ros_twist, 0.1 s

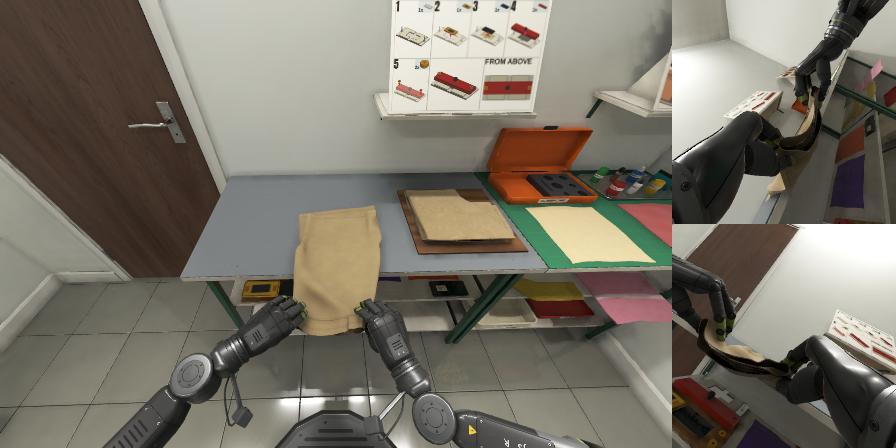R 359 -60 33, 74 37 -56, 52 20 83, 1, tips 16 39 124, 22 55 126, 4 56 125, -13 50 122, -28 51 109. L 358 85 34, 69 -43 -58, -16 69 -70, 2, tips 15 -38 126, 20 -54 126, 4 -54 127, -13 -47 122, -28 -49 110. Base. Head 0 41. Camera 102 0 584, 71 0 -70, 0 -100 0

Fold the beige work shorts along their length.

right_twist: {linear: {x: 0.011, y: 0.004, z: 0.045}, angular: {x: 0.00, y: 0.32, z: 0.00}}
right_gripper: {position: 0.000}
right_thumb: {thumb_x: 0.000, thumb_y: 0.000, thumb_z: 0.000}
right_index: {index_x: 0.000, index_y: 0.000, index_z: 0.000}
right_middle: {middle_x: 0.000, middle_y: 0.000, middle_z: 0.000}
right_ring: {ring_x: 0.000, ring_y: 0.000, ring_z: 0.000}
right_little: {little_x: 0.000, little_y: 0.000, little_z: 0.000}
left_twist: {linear: {x: 0.009, y: 0.005, z: 0.039}, angular: {x: 0.14, y: 0.23, z: -0.13}}
left_gripper: {position: 0.000}
left_thumb: {thumb_x: 0.000, thumb_y: 0.000, thumb_z: 0.000}
left_index: {index_x: 0.000, index_y: 0.000, index_z: 0.000}
left_middle: {middle_x: 0.000, middle_y: 0.000, middle_z: 0.000}
left_ring: {ring_x: 0.000, ring_y: 0.000, ring_z: 0.000}
left_little: {little_x: 0.000, little_y: 0.000, little_z: 0.000}
cmd_vel: {linear: {x: 0.000, y: 0.000}, angular: {z: 0.00}}
head: {pan: 0.00, tilt: 0.00}
